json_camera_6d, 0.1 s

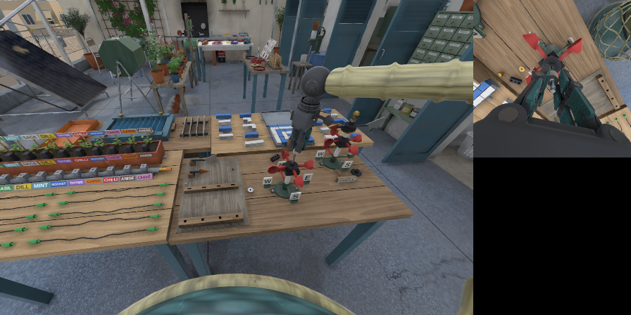R 235 -49 662, 0 75 66, -74 44 -51, 18. Base. Camera 677, 0 -75 -66
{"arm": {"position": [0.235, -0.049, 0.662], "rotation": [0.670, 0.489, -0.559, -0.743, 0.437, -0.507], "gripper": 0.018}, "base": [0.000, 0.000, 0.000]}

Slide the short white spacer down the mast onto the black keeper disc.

{"arm": {"position": [0.236, -0.025, 0.684], "rotation": [0.669, 0.491, -0.558, -0.743, 0.443, -0.501], "gripper": 0.015}, "base": [0.000, 0.000, 0.000]}
